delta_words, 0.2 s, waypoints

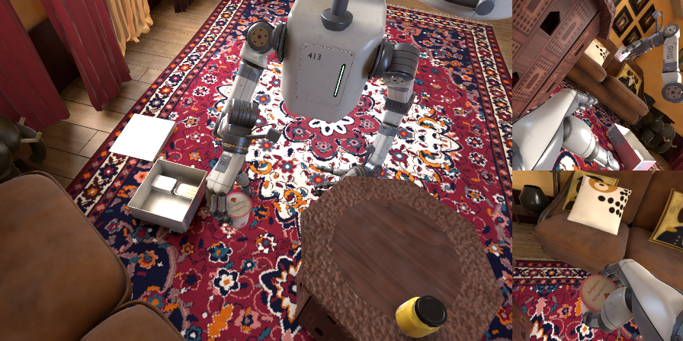R -25 619 357, 26 91 -32, -66 -8 -74, 52, tips 15 13 125, 21 81 125, 4 80 126, -12 75 122, -28 76 109. L 245 866 638, -98 9 18, 20 23 95, 96, tips 15 12 123, 21 -106 124, 4 -106 125, -13 -107 122, -28 -104 102. Camera 1072, 2 79 61, 100 -3 0

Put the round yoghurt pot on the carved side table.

R right 44 up 30 near 13 ccw 6 tipright 1 close 15t501521497i500488499m500492499r500500500l500500500
